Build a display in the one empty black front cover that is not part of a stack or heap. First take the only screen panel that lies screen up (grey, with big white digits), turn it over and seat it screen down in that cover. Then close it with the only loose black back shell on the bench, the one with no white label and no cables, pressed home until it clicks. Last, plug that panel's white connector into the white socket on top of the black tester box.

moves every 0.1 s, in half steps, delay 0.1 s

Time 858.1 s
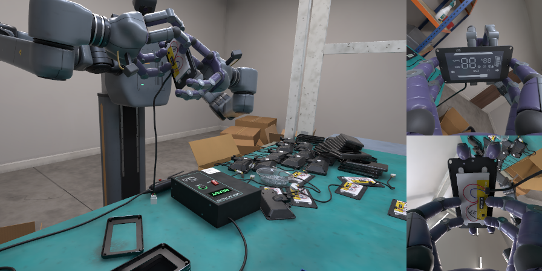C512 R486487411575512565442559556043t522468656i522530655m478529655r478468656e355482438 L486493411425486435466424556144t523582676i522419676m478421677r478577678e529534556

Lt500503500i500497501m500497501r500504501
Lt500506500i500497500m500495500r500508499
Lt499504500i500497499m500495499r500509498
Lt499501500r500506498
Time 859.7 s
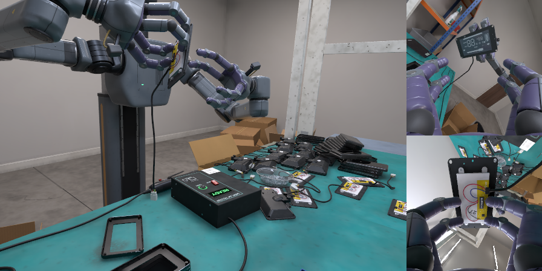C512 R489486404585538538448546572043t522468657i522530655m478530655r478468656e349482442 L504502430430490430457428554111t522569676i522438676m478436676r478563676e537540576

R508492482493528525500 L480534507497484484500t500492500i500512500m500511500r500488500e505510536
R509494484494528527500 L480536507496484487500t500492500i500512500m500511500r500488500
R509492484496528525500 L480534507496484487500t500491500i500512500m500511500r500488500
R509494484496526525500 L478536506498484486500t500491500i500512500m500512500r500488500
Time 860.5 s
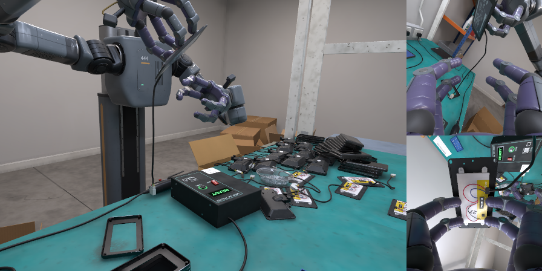C512 R492485395572569501466535588043t522468657i522530655m478530655r478468656e353474440 L495518432448500415430443543060t522546676i522467676m478462676r478535676e537545590

R493500490505528520500 L480536507498484486500t500488500i500505500m500512500r500495500
R485502492509526513500 L478536506498484486500t500488500i500504500m500506500r500495500
R481504493512526511500 L477534504498484486500t500488500m500504500
R480502496512526511500 L478532506498486486500t500497499i500507498m500507498r500492498
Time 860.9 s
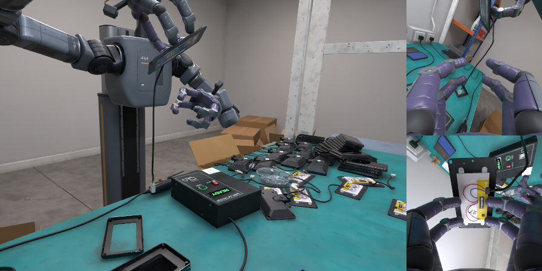C512 R490485392562578490481527594043t522468657i522530655m478530655r478468656e357469439 L491526433459504409419452534037t522531676i522474676m478474676r478527676e538544595

R485502498509520510500 L486526505498488489500t500489496i500521493m500521493r500479493
R490502498507514507500 L490520504498492491500t500497499i500504499m500505499r500496499e527464500
R492502497505512506500t500510495i500488497 L484512506496496493500t500487497i500512496m500513495r500487495e500500503
R490500498505512506500 L484514506499496493500t500503503i500488504m500488504r500512504e467542508
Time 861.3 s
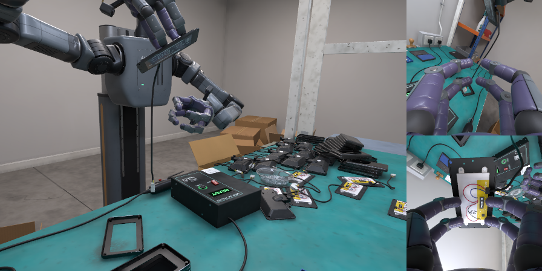C512 R486486391556582487494520598043t522468657i522530655m478530655r478468656e357467439 L488531434467504406413459528016t522522674i522487672m478486673r478514673e544537596

R489500499508516506500 L487522504500490492500e441570512
R486500496511520509500 L489530502499486490500i500488504e424580514
R482504495511524512500 L487534504498484486500e410584516
R482504495512526511500 L483536505498484486500m500498500e398582519
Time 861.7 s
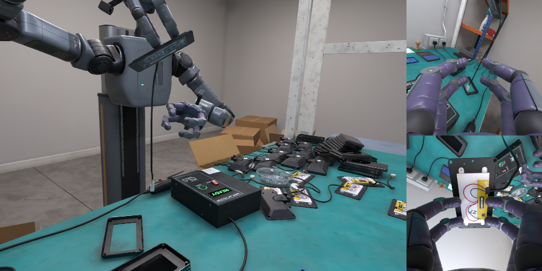C512 R483486390549586486506513599043t522468657i522530656m478530656r478468656e359465439 L485536434475505403409466522028t522524676i522477676m478477676r478524676e533550598

R482502495512526511500 L481536506498482486500e396570518
R481502493514526512500 L480536507498482486500e396558518
R481502493514526512500 L481536506497482484500e391550520
R482504495514526512500 L478536506497484484500e383546519
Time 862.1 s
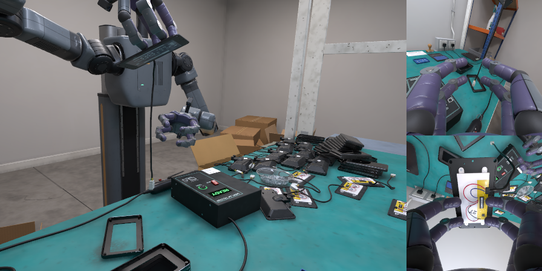C512 R479488389539591486525505597043t522468657i522530656m478530656r478468656e361463439 L481544436488505401403477511030t522525676i522476676m478475676r478524676e512564602

R482504495511528512500 L478536506498484486500e374538519
R481504493511528512500 L478536506498482486500e372528519
R481502493512526511500 L477536504498482486500e376518517
R481504493514526512500 L477538504498482486500e382508515
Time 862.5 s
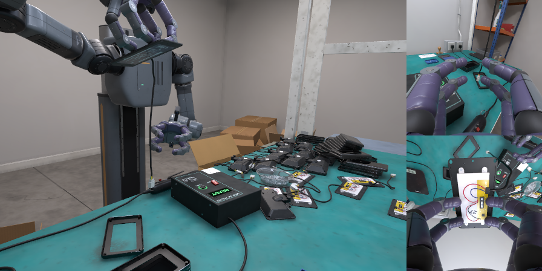C512 R474489387528595487545499590043t522468657i522530656m478530656r478468656e364460438 L477552437500503400401488499030t522525676i522476676m478475676r478524676e487572606

R482504495514526512500 L477538504497482484500e386500514
R482504495514526512500 L478536506497484484500e390494512
R485502495511522509500 L481528506498486489500
L490514504
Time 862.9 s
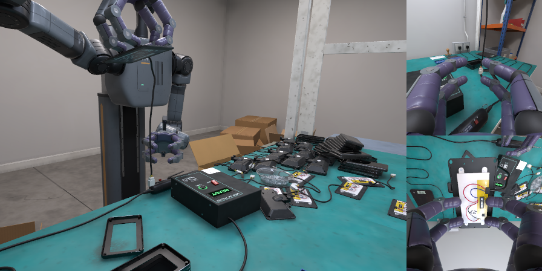C512 R470490386518598492561495579043t522468657i522530656m478530656r478468656e368457438 L473560438512501401401499488030t522525676i522476676m478475676r478524676e463573609

hold
R501500501499500501500
hold
R500498500500500500500 L500500500
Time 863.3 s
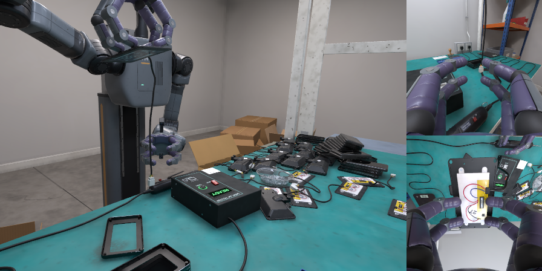C512 R469490386516598493564495577043t522468657i522530656m478530656r478468656e368456438 L472560438515500401401500485030t522525676i522476676m478475676r478524676e457572609

hold
R500500500
hold
hold
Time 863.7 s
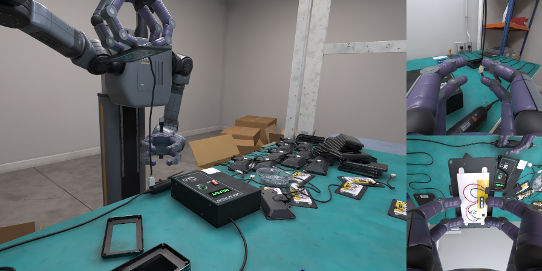C512 R469490386517598493564495577043t522468657i522530656m478530656r478468656e369456438 L472561438515500401401500485030t522525676i522476676m478475676r478524676e457572609

hold
hold
R501498504500510500500 L505492503487496506500
R502496509500520500500 L514486506475490514500
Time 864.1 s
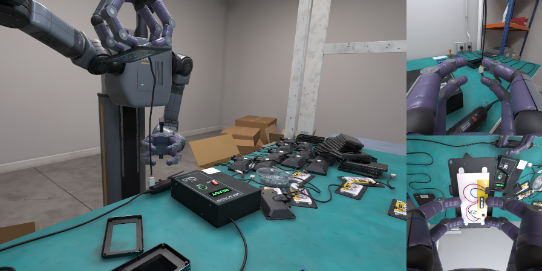C512 R469490386516598493564495576043t522468657i522530656m478530656r478468656e369456438 L472560438515499401401499485030t522525676i522476676m478475676r478524676e457572609

R504494510500522500500 L517484507472488517500e503500497
R504492510500522500500 L514482506472488517500e510502493
R502494509500522500500 L515482508472486517500e518504490
R502496509500524500500 L517484507474488516500e521504487
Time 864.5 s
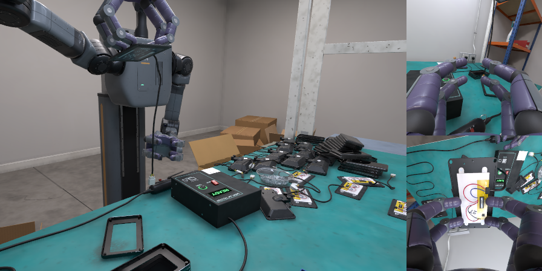C512 R470489388515598490576495564043t522468657i522530656m478530656r478468656e368456438 L476556439525482405404483478030t522525676i522476676m478475676r478524676e459572609

R502494509500524500500 L510490502484492509500e513502491
R502494509500520500500 Le504500496
R503496506500512500500 L499498501
hold
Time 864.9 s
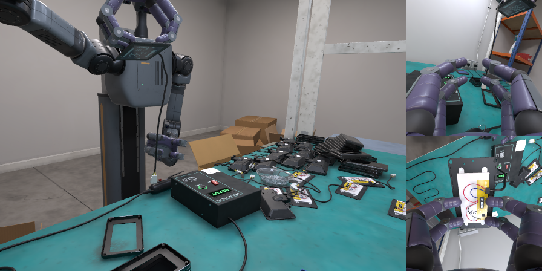C512 R470488389513598487586495551043t522468657i522530656m478530656r478468656e368455438 L478554440531474408406476476030t522525676i522476676m478475676r478524676e462573607

hold
L500500500
hold
hold
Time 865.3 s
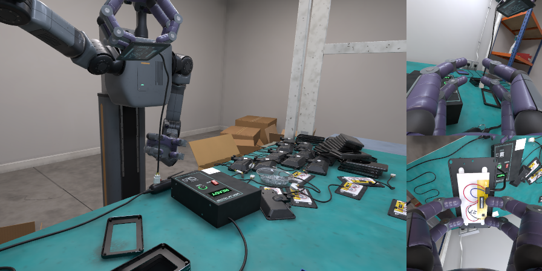C512 R470488389513598487586495551043t522468657i522530656m478530656r478468656e369454438 L478554440531474408406476475030t522525676i522476676m478475676r478524676e462573607

hold
hold
hold
hold
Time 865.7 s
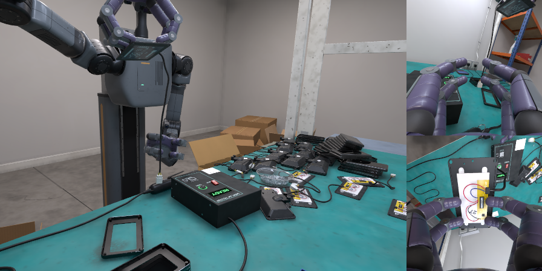C512 R470488389513598487586495551043t522468657i522530656m478530656r478468656e369454438 L478554440531474408406476475030t522525676i522476676m478475676r478524676e462573607

hold
hold
hold
hold
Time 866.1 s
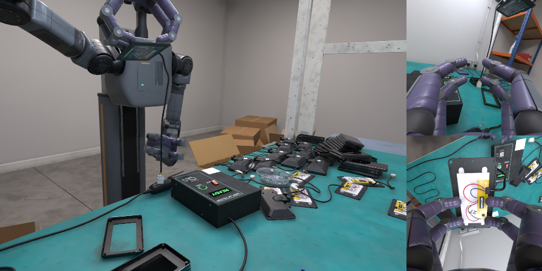C512 R470488389513598487586495551043t522468657i522530656m478530656r478468656e369454438 L478554440531474408406476475030t522525676i522476676m478475676r478524676e462573607

hold
hold
hold
hold
hold
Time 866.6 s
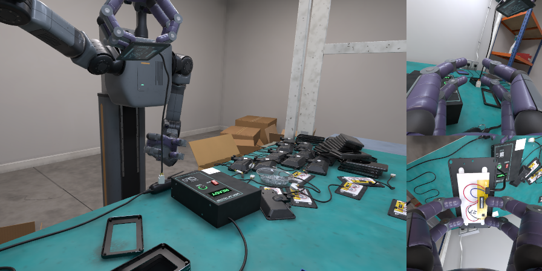C512 R470488389513598487586495551043t522468657i522530656m478530656r478468656e369454438 L478554440531474408406476475030t522525676i522476676m478475676r478524676e462573607

hold
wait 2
L500500500499500501500e514502498
Rt500510494i500488496m500487494r500513496 Le529504496
Le539504495
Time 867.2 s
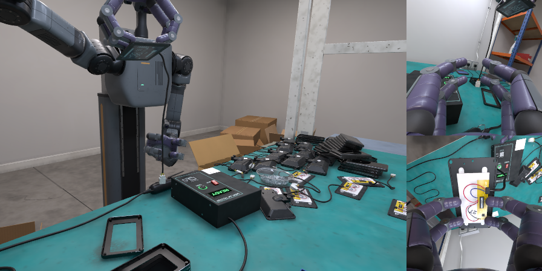C512 R470488389513598487586495551043t522468657i522530656m478530656r478468656e369454438 L478554440531474408406475476030t522525676i522476676m478475676r478524676e463573607

Le543502494
L500498500e544502492
Le547500493
Le549498491
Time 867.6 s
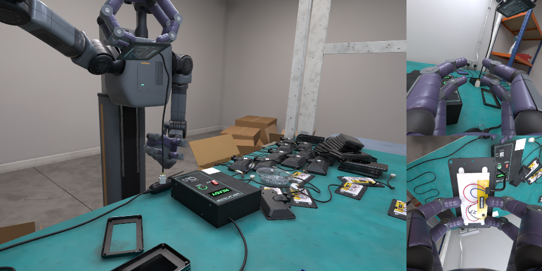C512 R470488389513598487586495551043t522468656i522530656m478530656r478468656e369454438 L478554440531474408406475476030t522525676i522476676m478475676r478524676e472574606

Le550498490
Le553496487
Le556494485
Le558490483
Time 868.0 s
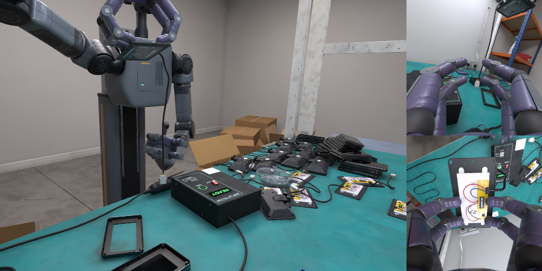C512 R470488389513598487586495551043t522468656i522530656m478530656r478468656e369454438 L478554440531474408406475476030t522525676i522476676m478475676r478524676e483573603

Le556488482
Le556486479
L500498500e557484476
Le558480475
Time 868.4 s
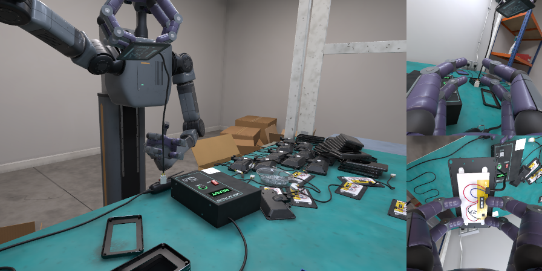C512 R470488389513598487586495551043t522468656i522530656m478530656r478468656e369454438 L478554440531474408406475476030t522525676i522476676m478475676r478524676e496571599

Le557478473
Le554476470
Le553472469
Le551468467
